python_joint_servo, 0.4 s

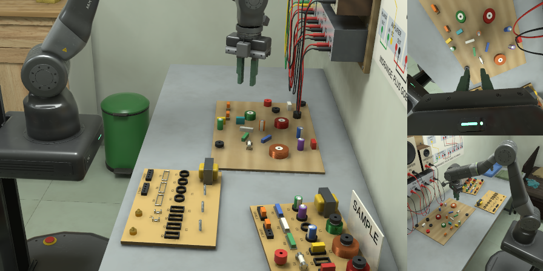R joints -13 36 76 0 68 -55, 591 51 195, 0 -1 -100, 93 -37 0, 24. Torso joints 405. Base. Camera 565 -1333 735, -6 89 -46, 100 7 1
arm.servo_j([-0.220, 0.633, 1.325, -0.005, 1.186, -0.966])
arm.gripper.move(0.024)
torso.move(0.405)
base.move(0.000, 0.000, 0.000)

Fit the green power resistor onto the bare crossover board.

arm.servo_j([-0.241, 0.671, 1.314, 0.004, 1.156, -0.986])
